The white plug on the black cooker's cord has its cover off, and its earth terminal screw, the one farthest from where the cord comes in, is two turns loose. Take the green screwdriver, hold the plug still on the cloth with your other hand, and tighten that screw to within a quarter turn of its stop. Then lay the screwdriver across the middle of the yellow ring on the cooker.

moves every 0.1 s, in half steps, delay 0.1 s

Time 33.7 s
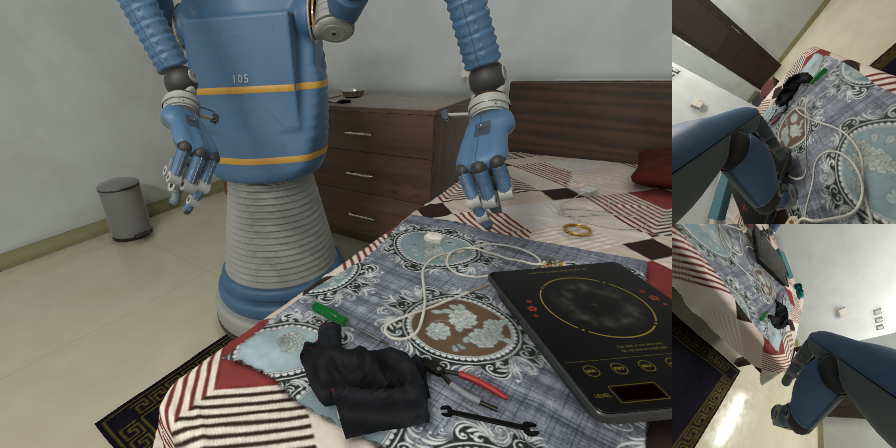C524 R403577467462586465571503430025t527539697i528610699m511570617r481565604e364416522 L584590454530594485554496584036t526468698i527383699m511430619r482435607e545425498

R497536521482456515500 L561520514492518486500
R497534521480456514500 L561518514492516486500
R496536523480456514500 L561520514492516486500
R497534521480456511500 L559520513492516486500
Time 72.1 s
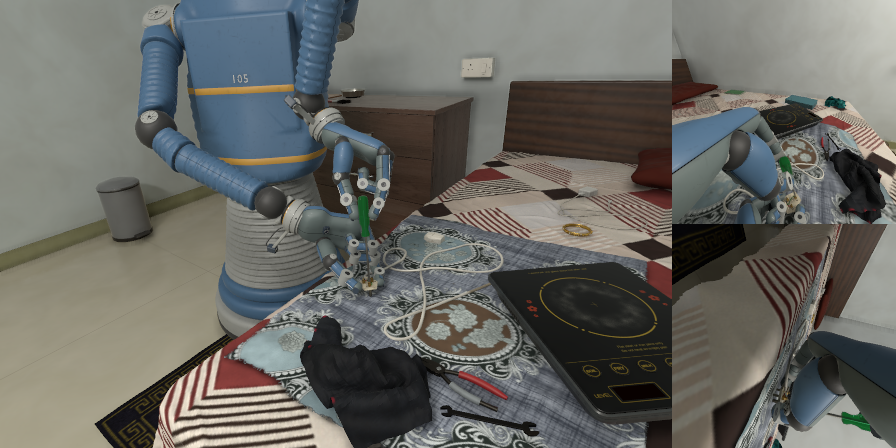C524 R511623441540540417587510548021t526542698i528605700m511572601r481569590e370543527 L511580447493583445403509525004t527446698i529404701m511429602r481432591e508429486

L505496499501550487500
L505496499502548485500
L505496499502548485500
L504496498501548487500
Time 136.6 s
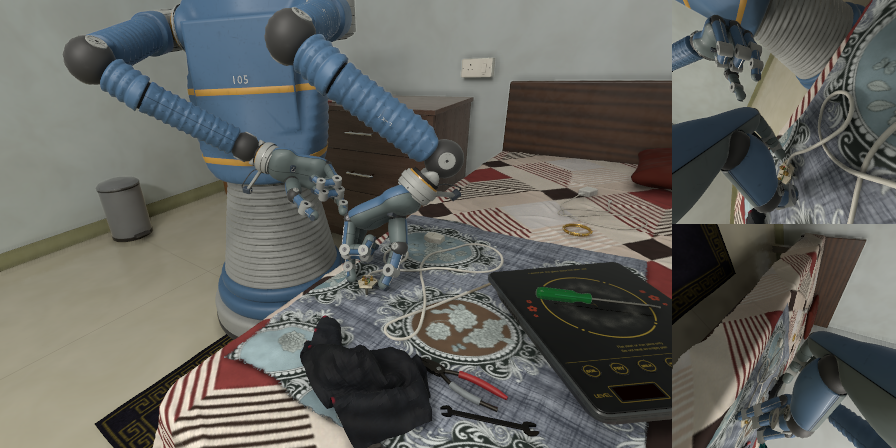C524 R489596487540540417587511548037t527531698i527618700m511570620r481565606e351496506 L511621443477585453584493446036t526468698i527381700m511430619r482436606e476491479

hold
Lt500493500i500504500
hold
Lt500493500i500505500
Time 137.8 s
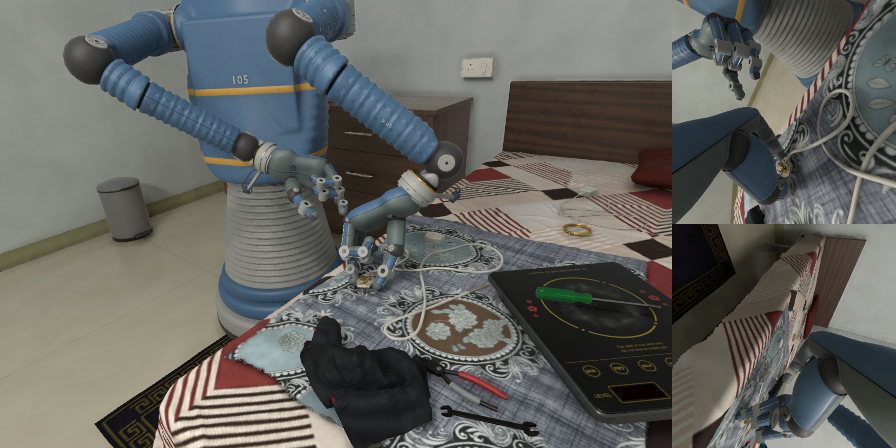C524 R488596487540540417587511548037t527531698i527618700m511570620r481565606e351496506 L511622442477585453584493446019t526454698i527389700m511430619r482436606e477492479

Lt501494498i501508498m500500495r500500496
Lt501492498i501509498m500501495r500500495
Lm500501495r500500495
Lm500500495r500500495
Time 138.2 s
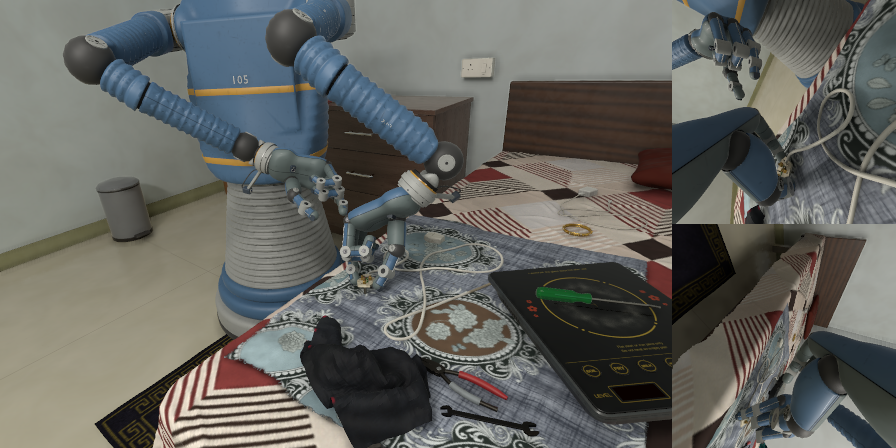C524 R489596487540540417587511548037t527531698i527618700m511570620r481565606e351496506 L511622442477585453584493446017t526454697i527391700m511431615r482436602e477492479

Lm500500495r500499495
Lm500500495r500499495
Lm500500495r500499496
Lm500500495r500499496
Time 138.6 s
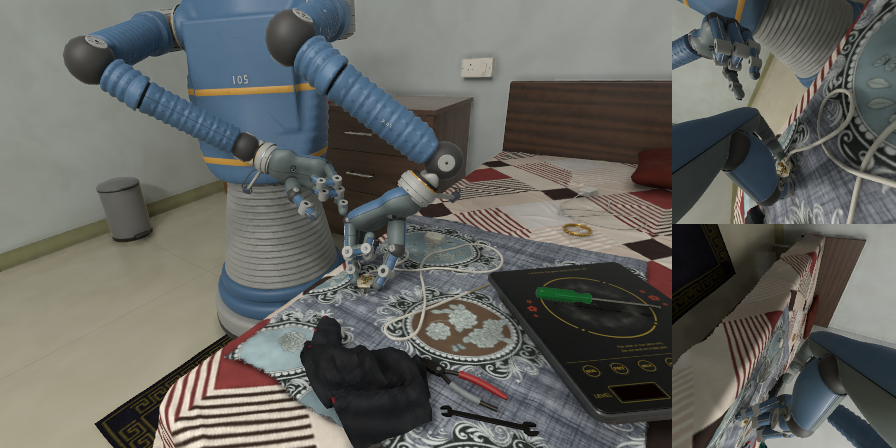C524 R488596487540540417587511548037t527531698i527618700m511570620r481565606e351496506 L511622442477585453584493446017t527454697i527391700m511431608r482435596e477492479

Lm500500495r500499496
L499496502
L499486502m500498497r500498498
L499474502
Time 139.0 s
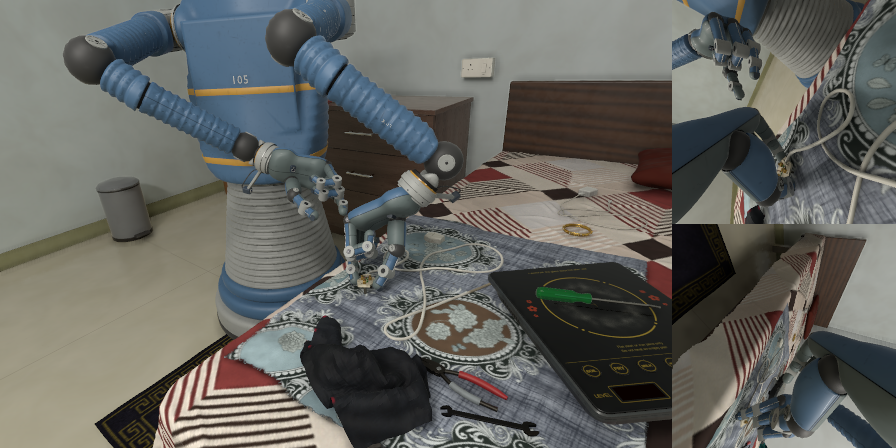C524 R489596487540540417587511548037t527531698i527618700m511570620r481565606e351496506 L511622442477585453584493446017t527454697i527391700m511431603r481434591e476492479

L499452502t500494499i501507499m500498499r500498499
L503438502500498500500t500497500i501504499
L528430504500490500500m500500503r500500502
L556436507500478500500m500501504r500501504e530472492
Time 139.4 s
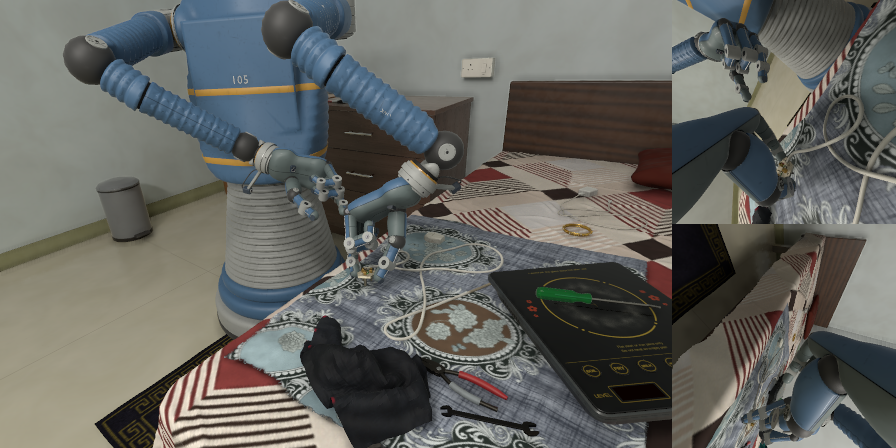C524 R489596487540539417587511548037t527531698i527618700m511570620r481565606e351496506 L512615442477585452584492446019t526455698i528391700m511428601r481431590e475488479

L592456509500466500500t500495499r500501503
L614476510500458500500t500494498i500505499m500500501r500500501
L627492511499454502500t501493498i501506499m500499498r500500498
L631498513499452502500t501492499i501507499m500499497r500499497
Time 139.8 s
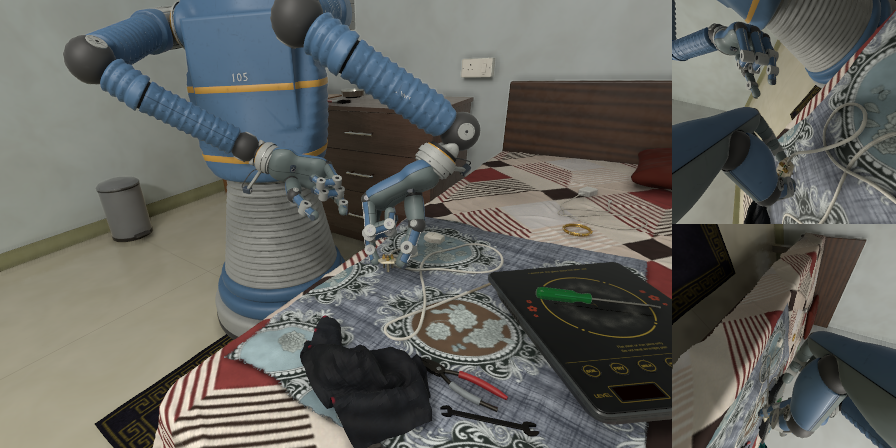C524 R489596487540539417587511548037t527531698i527618700m511570620r481565606e351496506 L526609443487585449592492463018t526454698i528391700m511429605r481432593e481483478

L634498512500450500500t501492499i501508499
L634498512500450500500m500500498
L632498511499450497500e589504498
L632498511499450497500e587510502
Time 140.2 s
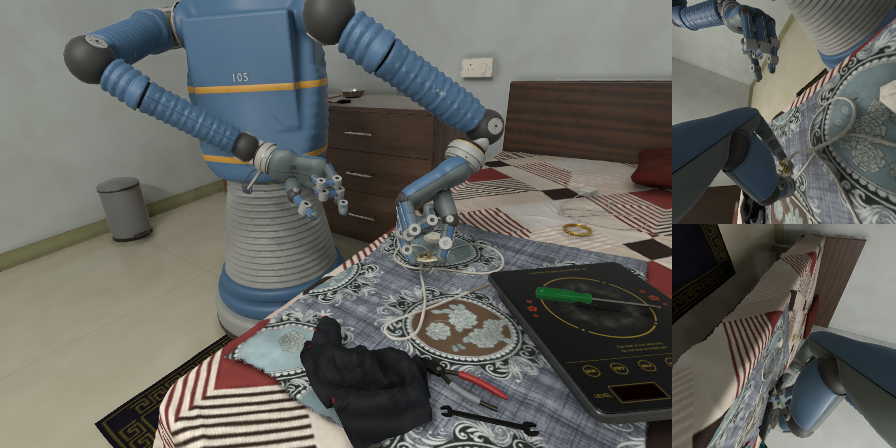C524 R488596487540540417587511548037t527531698i527618700m511570620r481565606e351496506 L548610445500585447599493489018t527454698i528391700m511428602r481431591e497482476

L632498511499450497500
L633496510499450497500
L633496510499450497500
L634498508499450497500
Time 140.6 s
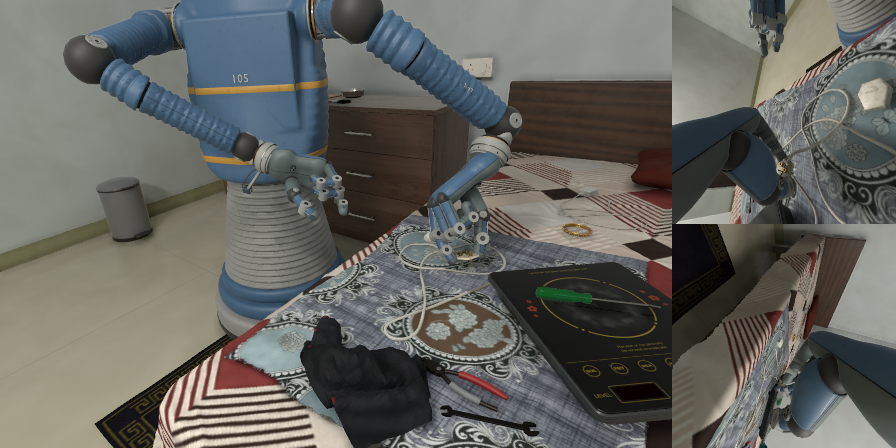C524 R489596487540540418587511548037t527531698i527618700m511570620r481565606e351496506 L571610446514585450598493516018t527454698i528391700m511428601r481431591e511483476

L632498507499450497500
L632498507499450497500
L632498507499450497500
L632498507498450496500
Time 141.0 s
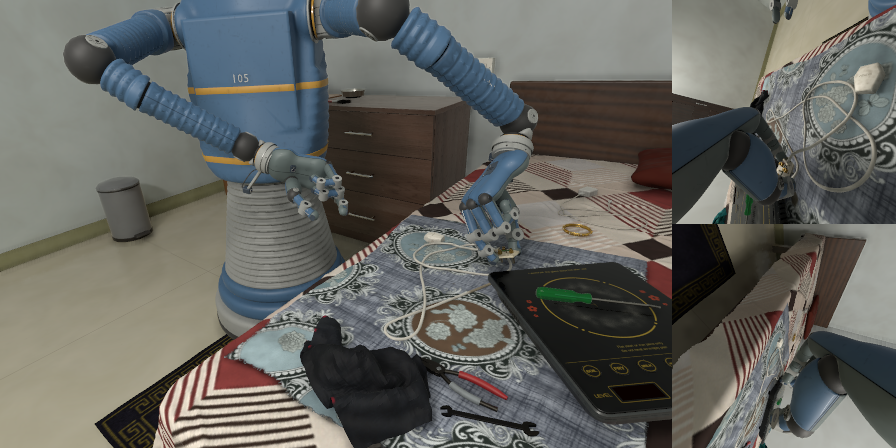C524 R489596487540540417587511548037t527531698i527618700m511570620r481565606e351496506 L593611447527586456590493543018t527454698i528391700m511428601r481431591e524482478

L629502505498452496500
L618510503498456496500e552522518
L586528503499466497500e539536516
L552544502e529546514
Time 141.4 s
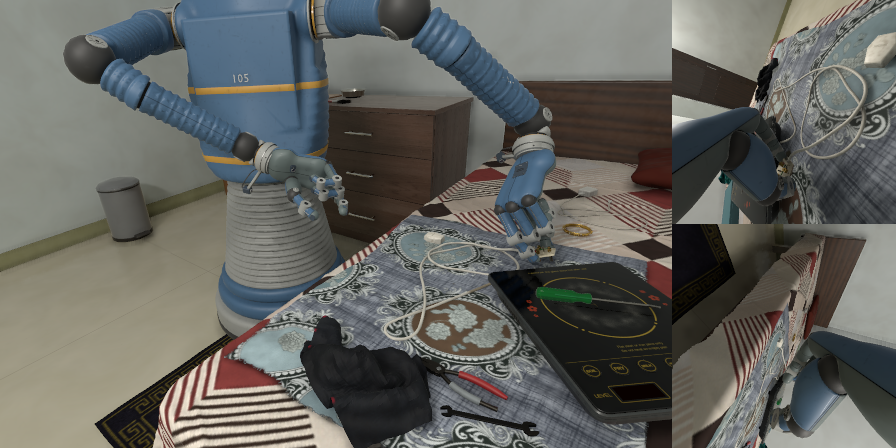C524 R489596487540540417587511548037t527531698i527618700m511570620r481565606e351496506 L614613449537586464576493564018t527454698i528391700m511428601r481431591e536482482

L521546503498490496500
L504536500
L499524502
L497516501499500497500
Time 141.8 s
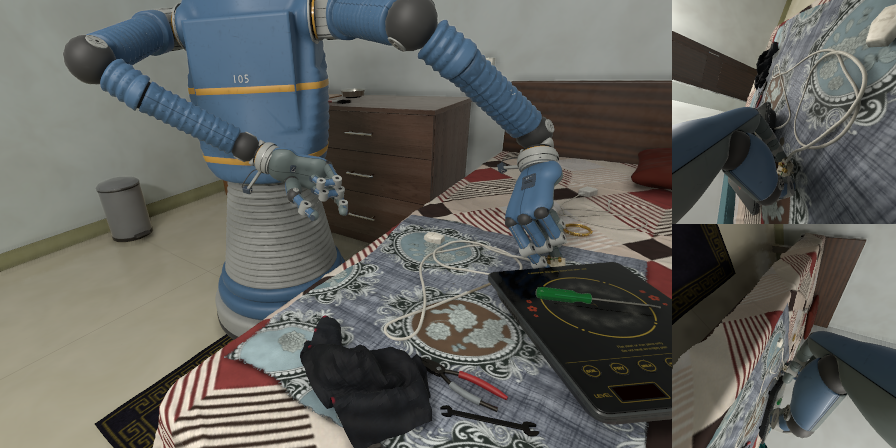C524 R489596487540540418587511548037t527531698i527618700m511570620r481565606e351496506 L619620449540585466572493569018t527454698i528391700m511428601r481431591e540488483

L497508501
Lt500495499i501505499r500500499
Lt500497499i500503499m500500502r500500501
Lm500500504r500501503
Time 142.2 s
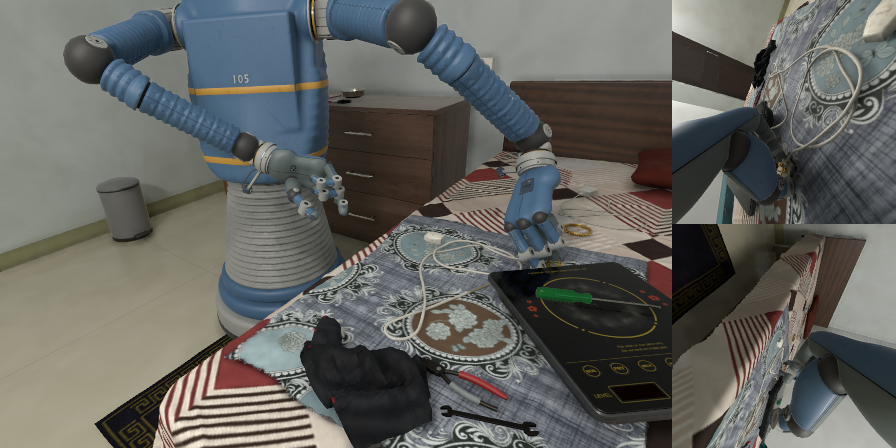C524 R489596487540540417587511548037t527531698i527618700m511570620r481565606e351496506 L619622449541585466572493569018t527454698i528391700m511428601r481431590e540490484

Lm500501504r500502504
L499496502m500501504r500501503
Lt500498500i500502500m500500501r500500501
Lt500500501i500500501m500499498r500499498
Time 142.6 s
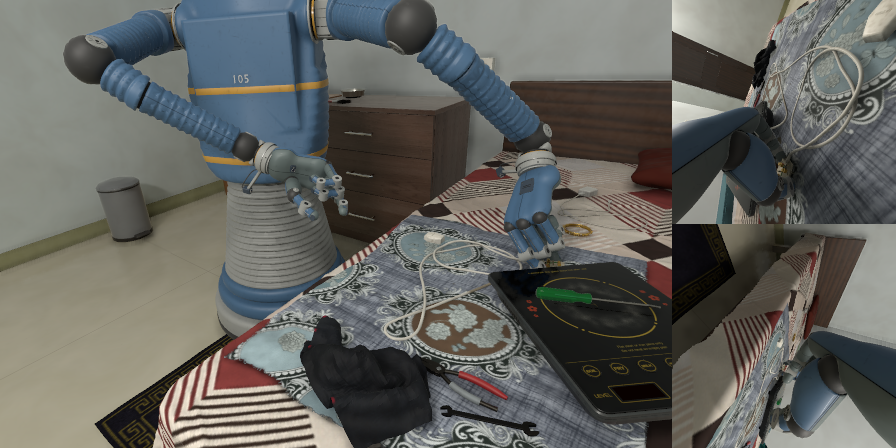C524 R489596487540540417587511548037t527531698i527618700m511570620r481565606e351496506 L619622449541585466572493569019t527455698i527391700m511430606r481433594e540490484

Lt500502500i500498500
Lt500503500i500497500
Lt500504499i499496499
Lt500510500i499491500m500501504r500501503
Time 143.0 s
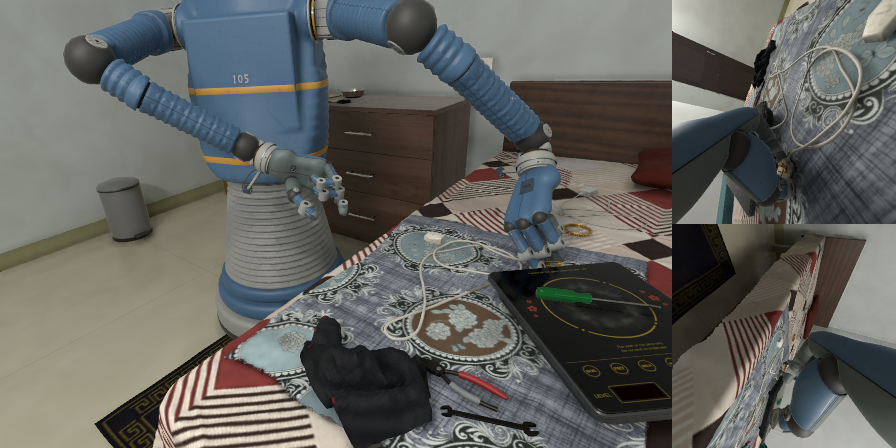C524 R489596487540540417587511548037t527531698i527618700m511570620r481565606e351496506 L619622449541585466572493569023t526457698i527389700m511428604r481432592e540490484

Lt500510500i499489500m500501508r500502508
Li499490500m500501511r500501509
Li500493500m500500509r500501508
Lm500500507r500502506
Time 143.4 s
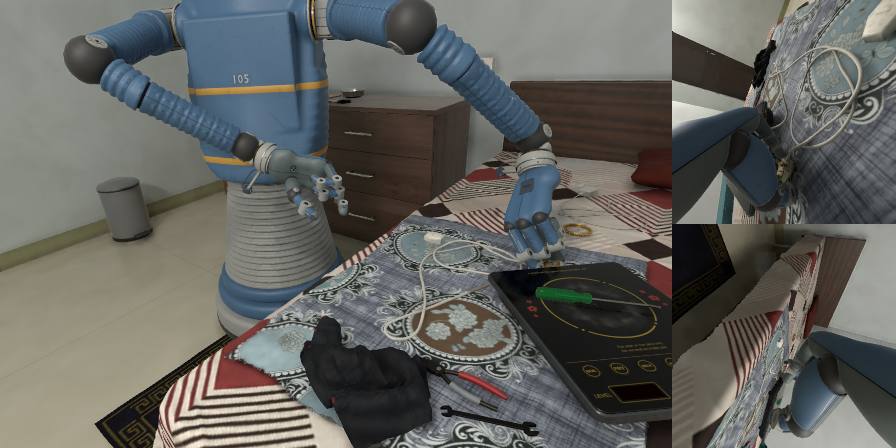C524 R489596487540540417587511548037t527531698i527618700m511570620r481565606e351496506 L619622449541585466572493569037t526467698i526378700m511430613r482434600e540490484

Lt500501500r500502505
Li500499500m500500503
L495490504i500501500
L492478507i500502500
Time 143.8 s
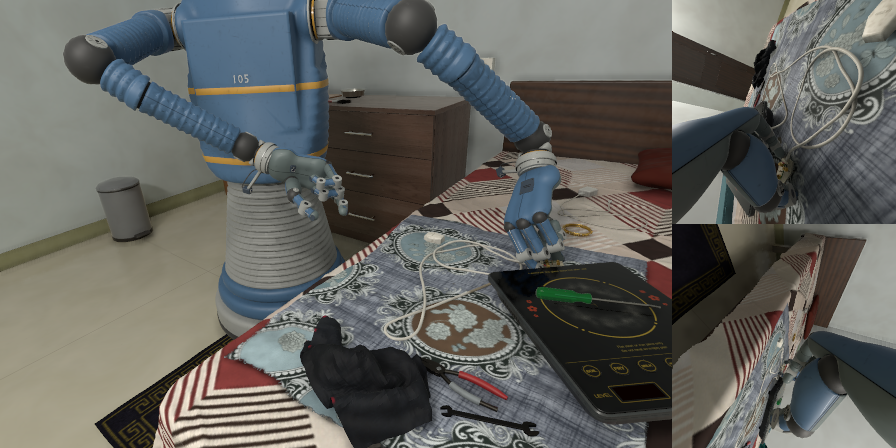C524 R489596487540540417587511548037t527531698i527618700m511570620r481565606e351496506 L619622449541585466572493569039t526468698i526376700m511430619r482436606e540490484

L483458513i500503500
L477434519i500505500
L473410523i500505500
L472390525
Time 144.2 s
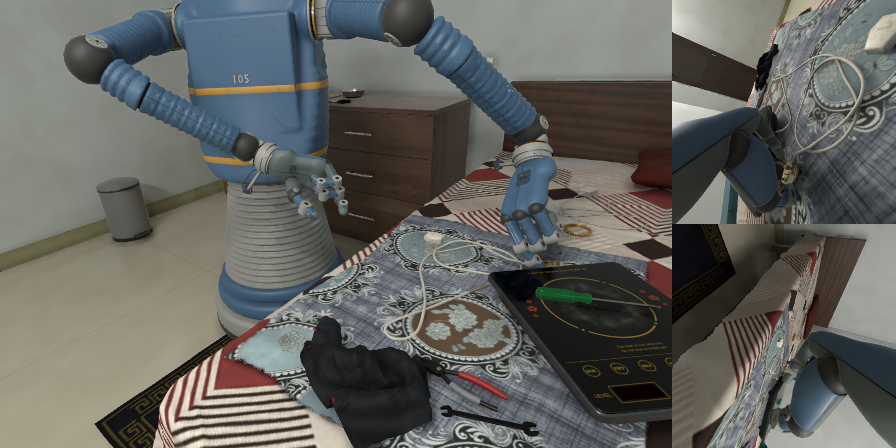C524 R489596487540539417587511548037t527531698i527618700m511570620r481565606e351496506 L617616451541585466572493569038t526468698i526380700m511430619r482436606e538486482

L474376522t500509500i500493500
L478368518t500513500i500488500
L482372515t500511500e465424493
L486384513i500495500
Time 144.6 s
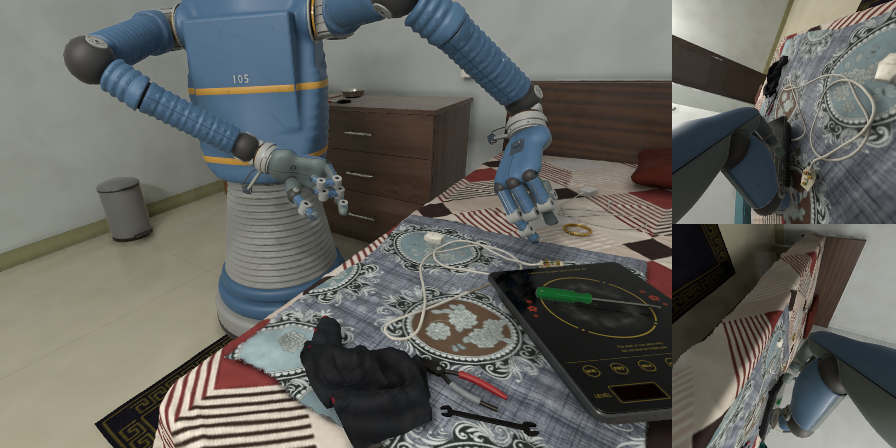C524 R489596487540539417587511548037t527531698i527618700m511570620r481565606e351496506 L612597454542584466572493569051t526478698i526372700m511430620r482436606e531472480

L490404510
L492426507
L495450504
L498470503
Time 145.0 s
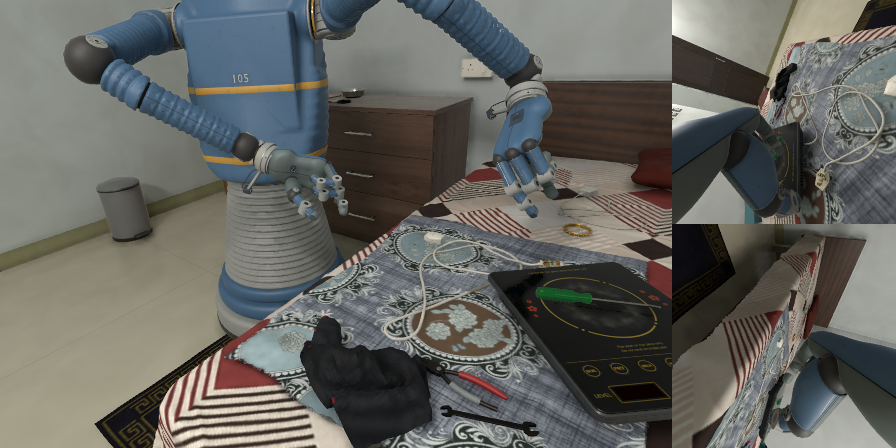C524 R489596487540539417587511548037t527531698i527618700m511570620r481565606e351496506 L611582455541585466572493569055t526481698i526370700m511430620r482436606e526461480

hold
hold
hold
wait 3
L496494502
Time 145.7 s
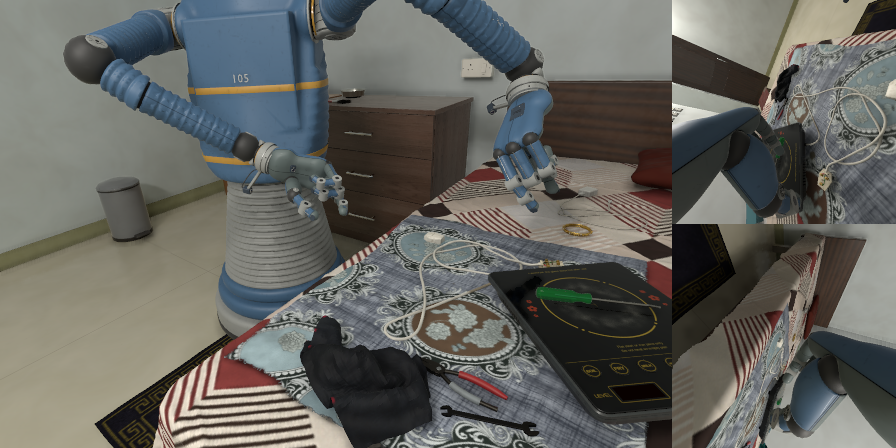C524 R489596487540540417587511548037t527531698i527618700m511570620r481565606e351496506 L611580455541585466572493569055t526481698i526370700m511430620r482436606e526459480

hold
hold
hold
L499496502
hold
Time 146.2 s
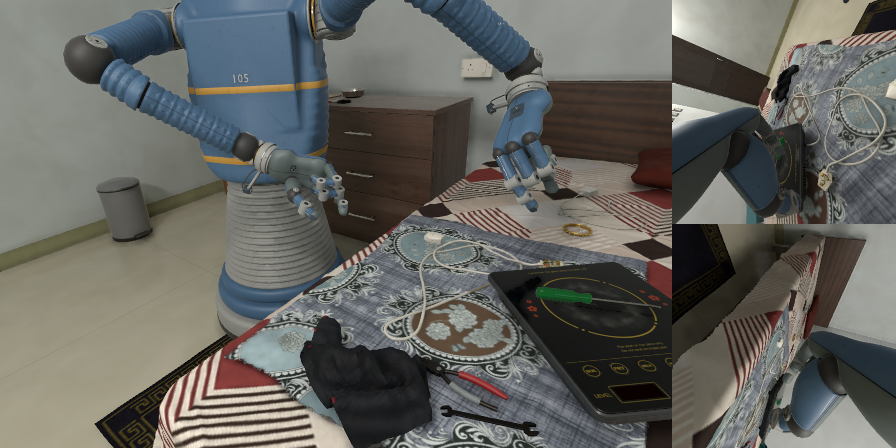C524 R488596487540540417587511548037t527531698i527618700m511570620r481565606e351496506 L610580455541585466572493569055t526481698i526370700m511430620r482436606e525459480

hold
hold
hold
hold
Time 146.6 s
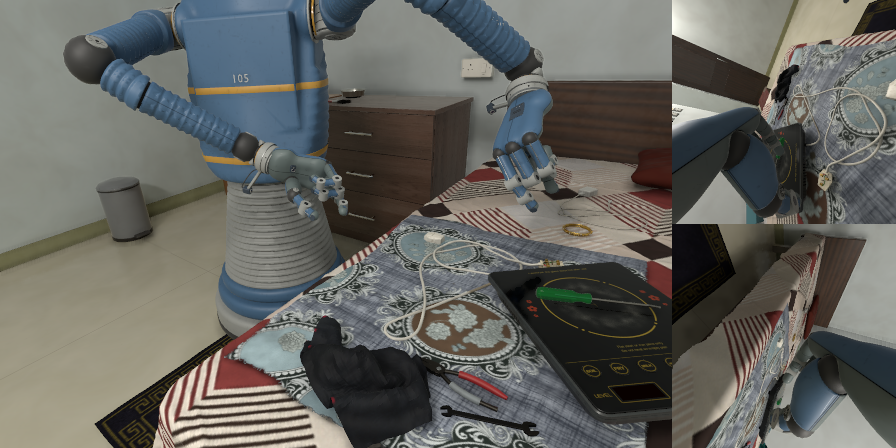C524 R489596487540540417587511548037t527531698i527618700m511570620r481565606e351496506 L610580455541585466572493569055t526481698i526370700m511430620r482436606e525459480

done
